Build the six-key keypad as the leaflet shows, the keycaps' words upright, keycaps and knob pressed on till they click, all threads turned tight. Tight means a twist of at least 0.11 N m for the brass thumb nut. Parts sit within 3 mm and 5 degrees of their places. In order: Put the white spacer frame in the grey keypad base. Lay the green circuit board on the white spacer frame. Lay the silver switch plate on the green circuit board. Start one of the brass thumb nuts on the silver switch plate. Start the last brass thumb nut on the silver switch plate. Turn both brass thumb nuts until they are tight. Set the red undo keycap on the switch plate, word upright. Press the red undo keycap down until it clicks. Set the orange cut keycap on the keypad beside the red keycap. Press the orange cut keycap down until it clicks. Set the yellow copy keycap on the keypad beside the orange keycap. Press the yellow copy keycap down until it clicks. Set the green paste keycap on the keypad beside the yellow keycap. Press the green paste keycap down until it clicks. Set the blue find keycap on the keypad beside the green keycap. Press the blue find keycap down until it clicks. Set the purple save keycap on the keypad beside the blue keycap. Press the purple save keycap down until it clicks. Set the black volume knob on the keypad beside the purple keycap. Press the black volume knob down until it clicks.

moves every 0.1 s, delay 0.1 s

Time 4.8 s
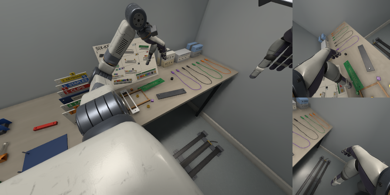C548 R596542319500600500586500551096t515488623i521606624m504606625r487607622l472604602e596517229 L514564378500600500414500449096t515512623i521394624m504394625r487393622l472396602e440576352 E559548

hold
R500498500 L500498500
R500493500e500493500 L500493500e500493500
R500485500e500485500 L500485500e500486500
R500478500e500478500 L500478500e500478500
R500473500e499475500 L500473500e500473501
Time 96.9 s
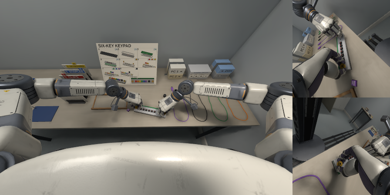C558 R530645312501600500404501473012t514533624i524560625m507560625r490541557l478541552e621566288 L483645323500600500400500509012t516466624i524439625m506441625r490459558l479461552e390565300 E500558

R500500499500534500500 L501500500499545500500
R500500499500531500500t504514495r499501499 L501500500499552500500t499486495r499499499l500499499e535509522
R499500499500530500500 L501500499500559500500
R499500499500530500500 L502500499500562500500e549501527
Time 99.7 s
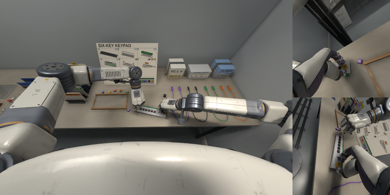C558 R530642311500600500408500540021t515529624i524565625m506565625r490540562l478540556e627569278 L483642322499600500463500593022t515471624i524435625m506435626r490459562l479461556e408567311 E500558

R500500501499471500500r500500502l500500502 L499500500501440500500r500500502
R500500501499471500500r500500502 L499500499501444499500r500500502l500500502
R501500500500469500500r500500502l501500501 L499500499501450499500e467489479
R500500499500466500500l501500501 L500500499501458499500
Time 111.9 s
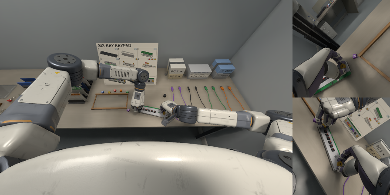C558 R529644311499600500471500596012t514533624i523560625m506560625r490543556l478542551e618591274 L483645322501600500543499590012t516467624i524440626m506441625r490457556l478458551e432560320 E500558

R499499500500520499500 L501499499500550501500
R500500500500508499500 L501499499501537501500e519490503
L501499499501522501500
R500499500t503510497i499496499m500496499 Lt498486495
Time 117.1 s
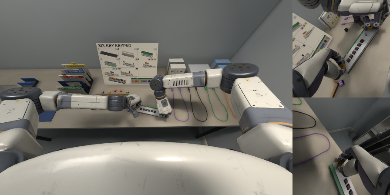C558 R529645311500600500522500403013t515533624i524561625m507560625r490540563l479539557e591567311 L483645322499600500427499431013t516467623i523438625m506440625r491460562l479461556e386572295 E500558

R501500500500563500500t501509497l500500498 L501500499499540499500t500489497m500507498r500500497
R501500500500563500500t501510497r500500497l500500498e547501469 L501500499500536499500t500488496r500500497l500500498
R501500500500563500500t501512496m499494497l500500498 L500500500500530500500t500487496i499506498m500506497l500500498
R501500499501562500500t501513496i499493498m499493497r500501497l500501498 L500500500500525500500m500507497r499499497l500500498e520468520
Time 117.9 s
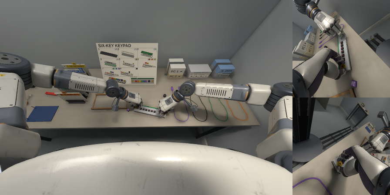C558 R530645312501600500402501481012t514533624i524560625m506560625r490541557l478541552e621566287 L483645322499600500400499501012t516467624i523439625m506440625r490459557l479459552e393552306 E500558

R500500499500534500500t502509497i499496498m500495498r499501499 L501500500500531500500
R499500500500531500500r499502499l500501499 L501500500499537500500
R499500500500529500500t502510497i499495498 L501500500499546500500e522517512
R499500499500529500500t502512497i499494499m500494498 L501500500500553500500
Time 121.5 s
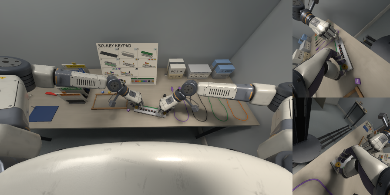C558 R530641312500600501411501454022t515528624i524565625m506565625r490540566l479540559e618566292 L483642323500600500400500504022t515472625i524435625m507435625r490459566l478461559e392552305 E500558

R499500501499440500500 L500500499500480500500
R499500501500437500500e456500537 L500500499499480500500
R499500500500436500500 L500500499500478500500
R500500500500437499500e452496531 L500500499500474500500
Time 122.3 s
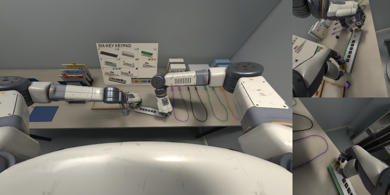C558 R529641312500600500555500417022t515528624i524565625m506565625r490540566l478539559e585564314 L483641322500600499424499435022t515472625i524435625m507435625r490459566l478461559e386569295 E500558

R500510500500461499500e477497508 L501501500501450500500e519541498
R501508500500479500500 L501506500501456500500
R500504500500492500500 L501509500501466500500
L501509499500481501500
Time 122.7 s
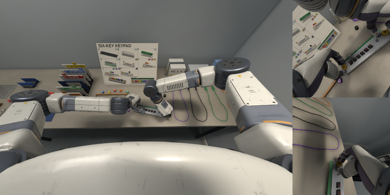C558 R529644312500600500581500442022t515528624i524565625m506565625r490540566l478539559e579564317 L483643322500600500473500404022t515472625i524435625m507435625r490459566l478461559e393584294 E500558

L501504499500492501500
R500500500500500500500 L500501500
L500500500500500500500
hold
Rt500504500i500496500m500495500 L500500500500501500500t500494500i500504500m500505500
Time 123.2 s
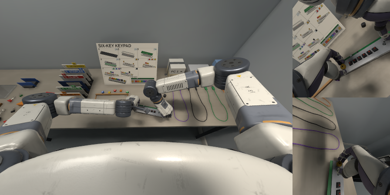C558 R529644312500600500582500442022t515528624i524565625m506565625r490540566l478539559e579564317 L483644322500600500480500402022t515472625i524435625m507435625r490459566l478461559e395586294 E500558

R500501500500502500500 L500501500500502500500
Rt500504500i500496500m500494500 L500501500500503500500t500494500i500504500m500505500
R500501500500503500500t500503500i500495500m500499499 Lt500500499i500505500m499500500
R500501501500508500500t500503499i500498499m500497498 L499501500499506500500t500500499i500505500
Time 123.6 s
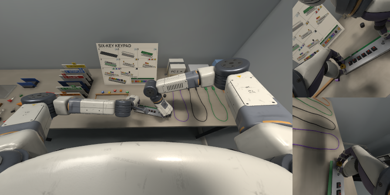C558 R529645312500600500580500440015t515531624i524561626m506561626r490540566l478539559e579564317 L483644322500600500478500403015t515468625i524439626m506438626r490459566l478461559e394586294 E500558

R500501501500516500500t501512496i499495498m500493497r500500498l501500498 L499501500499514500500t500492498i499502499m500503499e490487500
R500500500500530500500t502519493i498491497m499490496r500500497 L499501501500527500500t501483495i499504498m500508497r500500497l501500498
R500500500500546500500r500500497l501501497e526507489 L500501501500540500500t502476492i498509496m500511496
R501500500500558500500t503518494i498491497m499490496r500500497 L500500501500548500500t502474490i498511496m500511495r500500497l501500497
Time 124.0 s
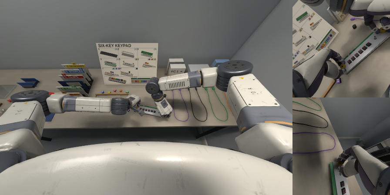C558 R529645312500600500551500414011t515533623i524560625m506559625r490540564l479539557e585566314 L483645322499600500447499415012t515466624i524440625m506440625r490459564l479461558e389578294 E500558

R501500500500562500500t502519493i498490496r500500497l501501498e541506480 L500500501500548500500r500500497e489457509
R501500500500563501500r500500497l500500498 L500500501500544499500l501500498
R500500500501563501500t503522492i498490496m500490496r500500497l500500498e547503471 L501500501499539499500r500500497l500500498
R500500499501563500500r500501497l500500498 L501500501499533499500m499511495l500500498
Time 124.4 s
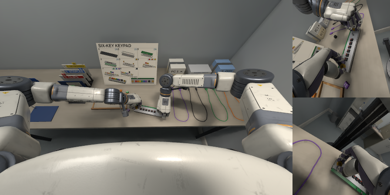C558 R529645312500600500469500405011t515533624i524560625m506559625r490540560l479540554e602569305 L483645322499600500408499460011t515466624i524440625m507440625r490460561l479461555e387561299 E500558

R500500499500563500500r500501497l500501498e546498464 L501500501500527499500r500500497l500500498e521459523
R501500499500560501500t502522492m500491496l500501498 L500500501500522500500e516476515
R501500499500557501500 L501500502500518500500r500499498l500499498e508493507
R500500499500550501500r500501499l500501499 L501500501500518500500
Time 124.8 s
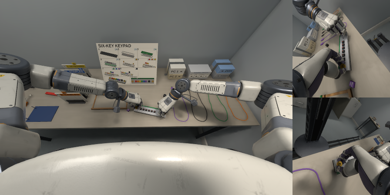C558 R530645312501600500409501458011t515534624i524560625m506559625r490541557l478541552e618568291 L483645322500600500400500491011t516466624i524440625m506440625r490460558l479460553e393551306 E500558

R500500499500543500500 L501500501500521500500
R500500500501536500500 L501500501500527500500t501476491r499499499l500499499
R499500499501532500500r500501499 L501500501500534500500
R499500499500530500500 L501500500500542500500
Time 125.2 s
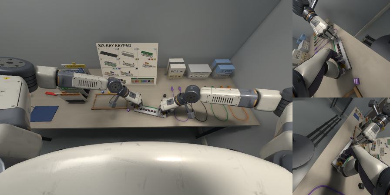C558 R530645312500600500400500509011t514534624i524560625m506559625r490542557l478542551e624566283 L483645323499600500403499525011t516466624i524440625m506440625r490458557l478459551e394557306 E500558

R499500499500529500500 L502500500499550500500t501480492i498509496m500509496r500499499l500499499e528517515
R499500500500530500500 L502500500499555500500t501477491i498511496m500510496
R499500500500532500500 L502500499499560500500t501476491r500499499e546505523
R499500500500536500500t505522492r499501499 L502500499500561500500
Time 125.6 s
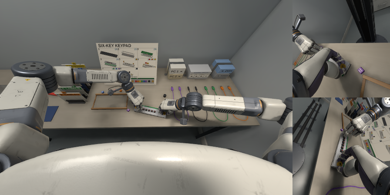C558 R530645311500600500412500548011t513533624i524559624m506559625r490542556l478542551e626572276 L483645323500600500444500583011t516466624i524440625m506440625r490457556l478458551e407563312 E500558

R499500500500540500500 L502500499500562500500e554499521
R499500500501546500500 L502500498500562500500
R499500500501552500500t507522491m499489495e478542498 L502500498500563501500e549493514
R499500500501550500500 L501500498500562501500
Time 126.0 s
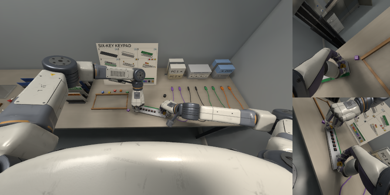C558 R529645311500600500455500589011t512534624i524559624m506560625r490543556l478542551e622585272 L484645323501600500523500597011t517466625i524440625m506441625r490457556l478458550e426562319 E500558

R500500500500542499500 L501500498500562501500e539487508
R500500500500529499500 L500500498500556501500t497476491
L500500498500545501500
R500500500500505499500t509522492 L500500499500530501500
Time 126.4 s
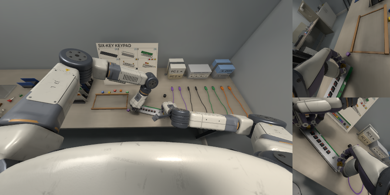C558 R529645311499600500495500600011t511534623i524559624m505560625r490543556l478542551e614596274 L484645322501600499583500556011t519466625i524439625m506441625r490457556l478458550e438558321 E500558

L500500499501515501500
Lt494476490
Rt511522492
Lt492477490
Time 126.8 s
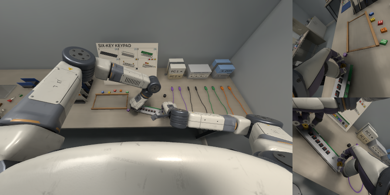C558 R529645311500600500495500600011t511534623i524559624m505560625r490543556l478542551e614596274 L484645322500600500589500545011t520466625i524439625m506441625r490457556l478458550e439557321 E500558

Rt509517494i498493498m500491496 Lt494482494i498509497m500506497
Rt503506499i499497500m500497499 Lt498494498i499503499m500502499
Rt499499500i500501500m500501500 Lt500501500i500499500m500499500
R500500500t500497500i500503500m500503500 Lt500503500i500497500m500497500
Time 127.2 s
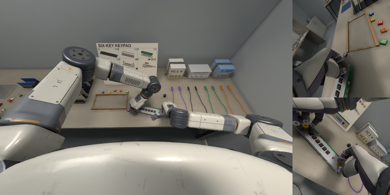C558 R529645311500600500495500600013t511532624i524560625m505561626r490543556l478542551e614596274 L484645322500600500589500545013t521467625i524438626m506440625r490457556l478458550e440557321 E500558

Rt500497500i500503500m500503500 Lt499504500i500495500m500495500
Ri500502500
Rt501498500i500500499m500503500r500499501l500500501 Li500499500m500498500
Rt502499500i500501500r500498504l501498503 Lt498502500m500499500r500501502l500501501
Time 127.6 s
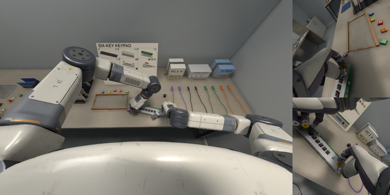C558 R529645311500600500496500600019t511529624i524563625m505564626r490543556l478542551e613596274 L484645322500600500590500545022t520471625i524433626m506436625r490457556l478458550e440557321 E500558

R500499500500499500500t503499501m501501500l501497504 L500499500500498500500t497501500r500502506l501502505
R500497500500491500500i500502501r500499506l500499504 L500497501500488500500t496501500r500501504l500502504
R501494500500481500500r500499505l500500503 L499494501500476500500r500501507l501502506e489501499
R501492500500468500500t501500500r500500504l500500503 L499493501500460500500e481502498
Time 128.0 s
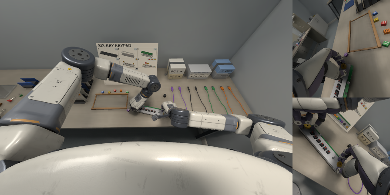C558 R529644311500600500484500599022t514528625i524565625m506565626r490540562l478540556e616593274 L484643322500600500582500558022t516472625i524434625m506435625r490459561l478460555e438557321 E500558

R501492500500458500500t501500500 L499493501500447499500r500501505l501500504e471506496
R500494501500455500500r500500502l501500502 L499496500500440499500r500500502l500500502e462508493
R500497501500458501500 L499499500499441500500e461509491
R500498501500462501500l501500501 L499505500499450500500
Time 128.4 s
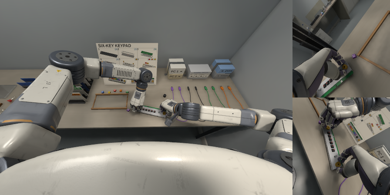C558 R529642311501600500433501574022t515528625i524565625m506565626r490540565l479540559e625579273 L483642322500600500520500598022t516472625i524434625m506435625r490460566l478461559e425560319 E500558

R500499501500466501500r500500501 L499509501500463500500e473509491
R501500501499469500500 L500508500500479500500e484506494
R500502500499473500500 L500504500e494501498
R500507501500479501500 L500501500500499499500
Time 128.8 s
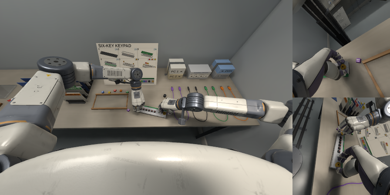C558 R530642311501600500408501540022t515528625i524565625m506565626r490540566l479540559e627570277 L483644322499600500485500599022t516472625i524434625m506435625r490460566l478461559e418562317 E500558

R500511500500485501500 L500500500
R500509500500491500500
R500504500
hold
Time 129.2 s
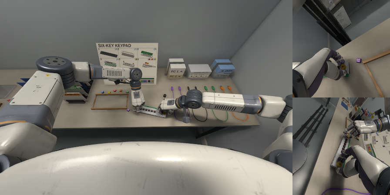C558 R530645312500600500404500526022t515528625i524565625m506565626r490540566l479540559e626569280 L483644322500600500485500599022t516472625i524434625m506435625r490460566l478461559e418562317 E500558

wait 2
R501501499500501500500t500506500i500495500m500494500 L500501500500501500500t499494500i500505500m500504500
R501501499500502500500 L499502501500502500500
R501501499500502500500t500506500i500494500m500494500 Lt500494500i500506500m500504500
R501501500500502500500t500500499m500500499 Lt500500499i500506500m500505500
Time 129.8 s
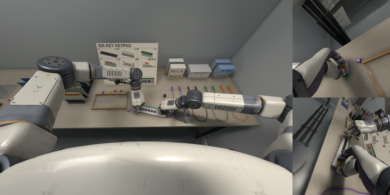C558 R530645311500600500404500528015t515531625i524561626m506562626r490540566l479540559e626569279 L483644323500600500487500599015t515468625i524438626m506438625r490460566l478461559e418562317 E500558

Rt501509497i499496498m500495497r500500499 L500501500500501500500t501493498i500503499m500502499
R501501500499503500500t502518494i498493497m499491496r500500497l500500498 L500501500500503500500t502484495i499505497m500505497r500500498l501499498
R501501500499509500500t503524492i498490496m499488495 L500501501500509501500t503476492i498508496m500508496r500500497
R501501500500515500500t503522492i498489496r500500497l501500497 L501500500500515501500t503476491i498510496m500509496r500500497l501499497
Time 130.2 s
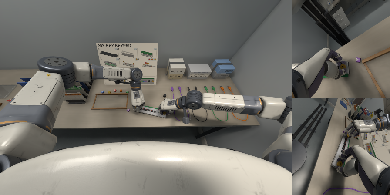C558 R530645311500600500405500531012t515533624i524560625m506561625r490540564l479540558e626570278 L483645323500600500490500599012t515467624i524440625m506439625r490460565l479461558e420562317 E500558

R500500500501520500500r500500497 L501500499500520500500t502478492r500500497
R500500500500521500500l501501498 L500500499500521500500r500500497l500500498e517497505
R500500501500522500500r500500497l500500498 L500500499500522500500r500500497l500500498
R500500501500522500500 L499500500500522500500t499478492r500500497l500500498
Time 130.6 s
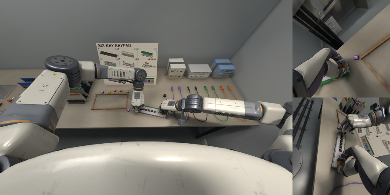C558 R530645311500600499416500555011t512535624i524560625m506561625r490540561l479540555e627575274 L484645323500600500516500599011t518466624i524440625m506441624r490460561l479460555e426562319 E500558

R500500501501522499500m500488495r500501497l500500498 L499500500500522500500
R501500501500521499500 L499500500500521501500t496478491m500507497r500499497l500499498e516494504
R501500501500517500500t509520493r500501498l500501498 L499500500500517501500
R501500501500512500500e497506500 L499500501500511500500
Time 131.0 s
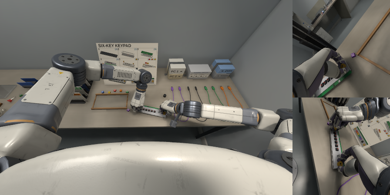C558 R530645311500600500435500576010t510535624i524559625m507561625r490541558l479540553e625582271 L484645323500600500543500590011t520466624i524440625m506441624r490459558l478459553e431560320 E500558

R501500501500508500500t511520492r500501498 L499500500500508500500t494478492r500499499l500499498
R501500501500507499500 L499500500500508500500
R501500501500507499500t512521492r500501499l500501499 L499500500500508500500t493478492r499499499
R501500501500508499500 L500500500500508500500
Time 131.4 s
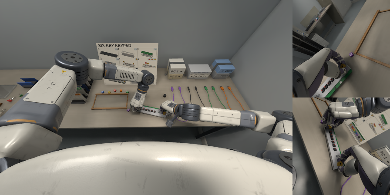C558 R530645311500600500444500583011t510534623i524559625m507561625r490542556l478541552e624583272 L483645323500600500553500585011t520466625i524440625m506441624r490458556l478458551e433560320 E500558

R501500500499508500500 L500500500500507500500t492478491r500499499
R500500499500507500500 L500500500500507500500
R499500498500507500500t511521492i497488495m499492496r499501499 L500500500500507500500
R499500499500507500500 L501500499500508500500t491479491
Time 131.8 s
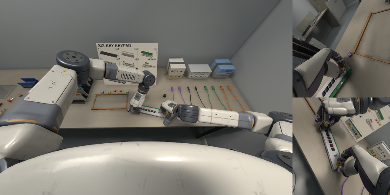C558 R530645311500600500453500588009t512535624i524560625m506558624r490542556l478542551e623586271 L483645323500600500561500579011t519465624i524440625m506440625r490457556l478458551e434560320 E500558

R499500499500507500500 L501500499500508500500
R499500500500508500500 L501500499500509500500
R499500500500513500500t512522492i497487496m500495498 L501500499500513500500t490480492i498509498m500509496
R499500500500517500500 L501500499500517500500
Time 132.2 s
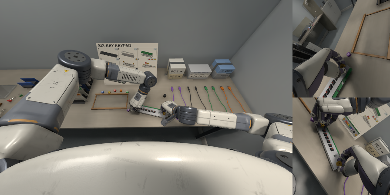C558 R530645311500600500462500592009t511534624i524560625m506556624r489543556l478542551e621589271 L483645323500600500569500572010t519465624i524440625m506439625r490457556l478458551e436559321 E500558

R499500501500516500500 L501500499500516500500e510493502
R499500501500512500500t514522492 L501500499500512500500
R499500501500510500500 L501500499500509500500
R499500501500509500500e492506504 L501500499500509500500
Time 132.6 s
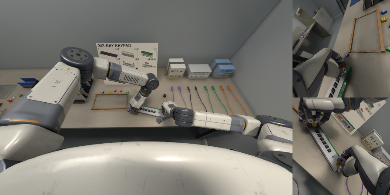C558 R530645311499600500480500598009t511534624i524560625m506556624r489543556l478542551e617593272 L483644323500600500582500558010t519465624i524441626m506439625r490457556l478458551e438557321 E500558

R499500501500509499500 L501500499500509500500
R499500501500508499500 L501500499499508500500
Rt515523491i497486494m500496498 L501500499499505500500
L501500499500503500500
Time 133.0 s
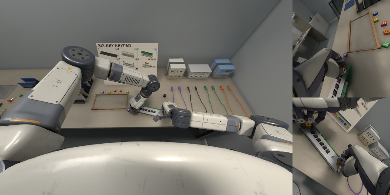C558 R530645311500600500490500599009t511534624i524560625m506556624r489543556l478542551e615595272 L483645323499600500587500550010t519465624i524441626m506439625r490457556l478458551e439557321 E500558

R499500501500501500500
hold
hold
hold
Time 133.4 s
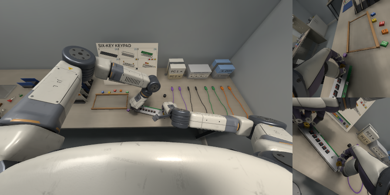C558 R530645311500600500492500600009t511534624i524560625m506556624r489543556l478542551e615596273 L483645323499600500588501548010t519465624i524441626m506439625r490457556l478458551e440556321 E500558

Lt490480492i499507497
R499500501
Rm500497499
hold
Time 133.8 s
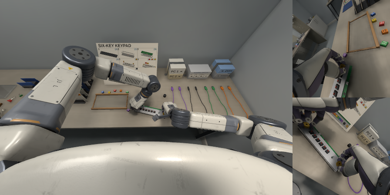C558 R530645311500600500492500600009t512534624i523560625m506556624r489543556l478542551e615596272 L483645323499600500588501548010t518465624i524441625m506439625r490457556l478458551e440556321 E500558

hold
R500500500
hold
hold
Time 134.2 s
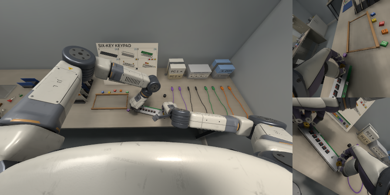C558 R530645311500600500492500600009t512534624i524561625m506556624r489543556l478542551e615596272 L483645323499600500588501548010t518465624i524441625m506439625r490457556l478458551e440556321 E500558

hold
R500500500
L500500498
hold
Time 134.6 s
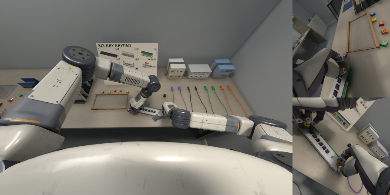C558 R530645311500600500492500600009t512534624i524561625m506556624r489543556l478542551e615596272 L483645323499600500588501548010t518465624i524441625m506438625r490457556l478458551e440556321 E500558

hold
R499500501500499500500t510516494i498489496m500498499 L500500499500499499500t493486495i499504499m500508497
Rt503505499i499497499m500499500 L500500499500498499500t498496499i500501500m500502499
R499500502t500499500i500501500m500501500 Lt500501500i500499500m500499500
